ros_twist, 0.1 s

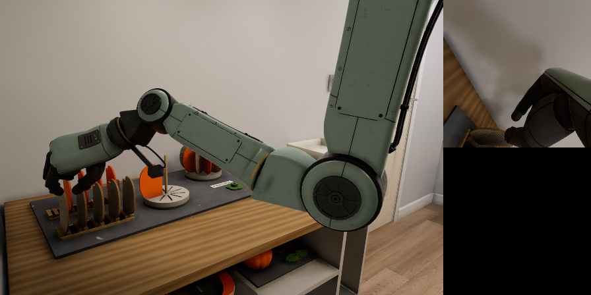R 555 279 145, 64 10 -76, 4 98 17, 4, tips 20 39 149, 21 73 150, 8 52 90, -13 48 80. Base. Camera -109 386 386, 77 -59 -24, -60 -80 2

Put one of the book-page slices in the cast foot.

twist: {linear: {x: 0.029, y: 0.009, z: -0.036}, angular: {x: 0.00, y: 0.00, z: 0.00}}
gripper: {position: 0.004}
thumb: {thumb_x: 0.000, thumb_y: 0.000, thumb_z: 0.000}
index: {index_x: 0.000, index_y: 0.000, index_z: 0.000}
middle: {middle_x: 0.000, middle_y: 0.000, middle_z: 0.000}
ring: {ring_x: 0.000, ring_y: 0.000, ring_z: 0.000}
cmd_vel: {linear: {x: 0.000, y: 0.000}, angular: {z: 0.00}}
